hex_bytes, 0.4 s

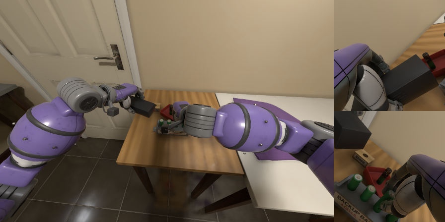R 43 365 318, -3 97 23, -12 -23 97, 10, tips 15 34 124, 23 59 126, 6 59 125, -10 43 56. L -126 313 362, 15 94 29, -43 33 -84, 51, tips 15 -12 124, 21 -78 126, 4 -78 125, -13 -79 121. Camera 451, 0 70 72, 100 0 0

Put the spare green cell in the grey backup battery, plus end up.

8037E487F800800800FFF7F67F980D800800800800800800800800800800800800800800800A0C800800800800800800800800800800800800
